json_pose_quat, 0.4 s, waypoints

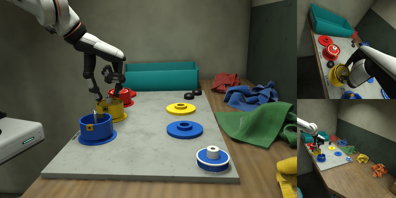R 488 193 897, 0 1 -100, 54 84 0, 21, tips 21 37 177, 22 97 178, 9 62 101, -14 57 89, -30 56 80. Base. Camera 898 -397 1095, -40 87 -30, 92 40 -5
{"arm": {"position": [0.488, 0.193, 0.897], "rotation": [0.000, -0.280, -0.960, -0.003], "gripper": 0.021, "thumb": [0.021, 0.037, 0.177], "index": [0.022, 0.097, 0.178], "middle": [0.009, 0.062, 0.101], "ring": [-0.014, 0.057, 0.089], "little": [-0.030, 0.056, 0.080]}, "base": [0.000, 0.000, 0.000]}

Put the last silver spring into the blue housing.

{"arm": {"position": [0.489, 0.188, 0.924], "rotation": [-0.002, -0.397, -0.918, -0.003], "gripper": 0.022, "thumb": [0.022, 0.037, 0.177], "middle": [0.009, 0.062, 0.106], "ring": [-0.014, 0.057, 0.093], "little": [-0.030, 0.056, 0.084]}}
